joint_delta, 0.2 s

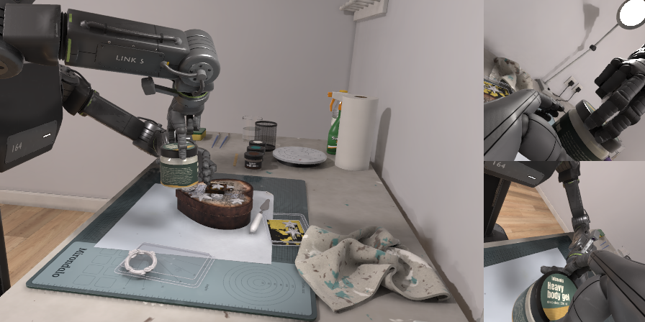R joints 125 32 -127 75 160 -80 -89, 519 -139 183, 0 0 -100, -42 91 0, 65, tips 12 -1 104, 20 77 105, 5 77 105, -9 36 47, -18 35 42. L joints 52 26 -62 102 57 -14 91, 522 -115 142, -18 -98 0, -98 18 0, 81, tips 13 10 103, 18 -89 104, 3 -90 105, -11 -90 102, -24 -88 86. Torso joints 531. Camera 720 -884 397, -10 95 -29, 99 12 5

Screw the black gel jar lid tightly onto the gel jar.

R501500500500500500500485t502538495i498478499m500480497r500500500l500500500 L477453523488442472521500
